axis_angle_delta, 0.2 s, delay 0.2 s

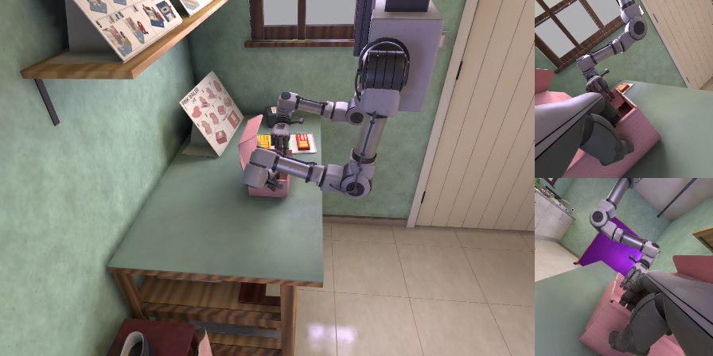R 377 -125 864, -5 46 -89, -10 88 46, 35, tips 15 18 124, 22 68 125, 5 68 125, -12 41 59, -27 39 54. L 364 84 850, -2 -30 -95, 5 95 -30, 4, tips 15 -36 124, 21 -56 125, 5 -54 125, -11 -52 122, -29 -53 109. Base. Camera 86 1116 1653, 23 -78 -58, -97 -26 -4

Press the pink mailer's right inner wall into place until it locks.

right position: 0.1 0.0 -0.5; rotation: -1.00 -0.06 -0.02 5.1; gripper: 0.0; thumb: 0.2 3.0 -0.8; index: -0.1 -1.3 -0.4; middle: 0.0 -1.3 -0.5; ring: 0.0 -0.1 0.3; little: 0.0 -0.1 0.3
left position: 0.0 0.0 0.0; rotation: -0.90 -0.23 0.38 0.2; gripper: 0.0; thumb: 0.3 -3.3 -1.6; index: -0.2 1.9 -0.8; middle: 0.0 0.7 -0.4; ring: 0.0 0.6 -0.3; little: 0.0 0.1 0.0
base: 0.0 0.0 0.0
